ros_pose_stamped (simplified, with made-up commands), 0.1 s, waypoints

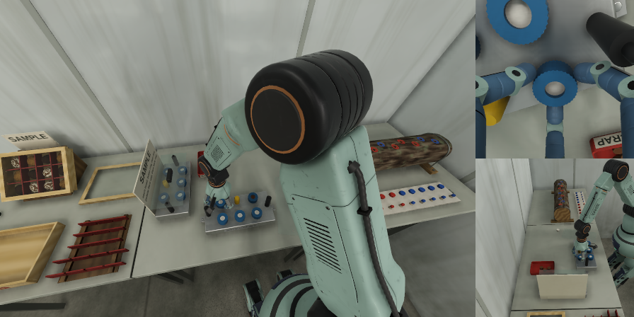R 371 177 886, -1 0 -100, 84 55 -1, 40, tips 0 -28 147, 25 14 147, -24 14 147. Base. Camera 48 190 1519, 63 -17 -75, -25 -97 0
pose: {position: {x: 0.3706, y: 0.1775, z: 0.8862}, orientation: {x: -0.476, y: -0.879, z: 0.001, w: 0.005}}
gripper: {position: 0.0400}
thumb: {thumb_x: 0.0000, thumb_y: -0.0281, thumb_z: 0.1469}
index: {index_x: 0.0245, index_y: 0.0144, index_z: 0.1470}
middle: {middle_x: -0.0236, middle_y: 0.0139, middle_z: 0.1470}
base: {forward: 0.0000, left: 0.0000, turn_left: 0.000}

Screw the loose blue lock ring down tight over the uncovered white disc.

pose: {position: {x: 0.3706, y: 0.1774, z: 0.8860}, orientation: {x: -0.588, y: -0.809, z: 0.000, w: 0.004}}
gripper: {position: 0.0236}
thumb: {thumb_x: 0.0000, thumb_y: -0.0226, thumb_z: 0.1449}
index: {index_x: 0.0167, index_y: 0.0096, index_z: 0.1441}
middle: {middle_x: -0.0149, middle_y: 0.0084, middle_z: 0.1441}
base: {forward: 0.0001, left: -0.0001, turn_left: 0.000}
